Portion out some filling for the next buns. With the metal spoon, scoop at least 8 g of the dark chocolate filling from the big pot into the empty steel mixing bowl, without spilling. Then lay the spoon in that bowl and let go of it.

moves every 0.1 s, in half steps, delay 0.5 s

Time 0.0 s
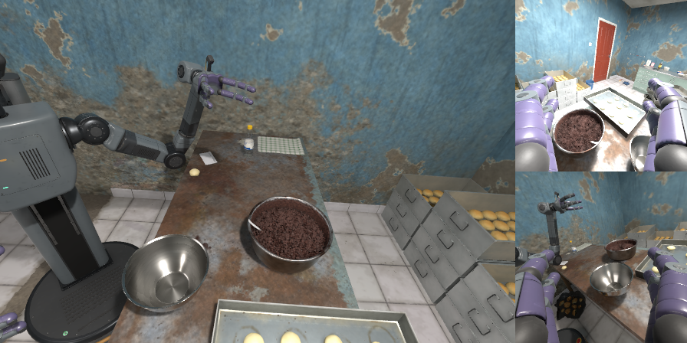C534 R390610310570507571568522430151t522413676i522587676m478587676r478413676e272668315 L483561448569507428429489431151t522588676i522412676m478412676r478588676e408658503

hold
R500496500 L500496500
R500488500e500490500 L500490500e500490500
R500478500e498478501 L500478500e499478498
R498468501e498466501 L498468501e498468499
R498460501e500460500 L498460501e500460500
R500452500e501456498 L498452501e503452503
R500450500e503456497 L500448500e505450505
R500454500e502458499 L500454500e502454501
R500456500e500458500 L500456500e500458500
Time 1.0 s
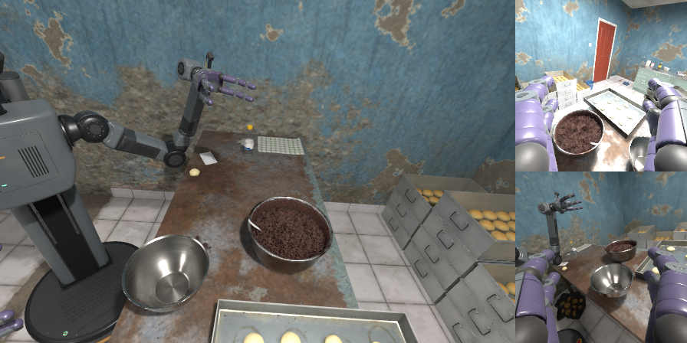C534 R390606310570507571568522430151t522413676i522587676m478587676r478413676e272663315 L483556448569507428429489431151t522588676i522412676m478412676r478588676e408653503

R500456500e500458500 L500456500e500458500
R498460501e498460501 L500460500e499460498
R500460500e498460501 L500462500e498462499
R500458500e500458500 L500458500e500460500
R500460500e500460500 L498458501e500460500
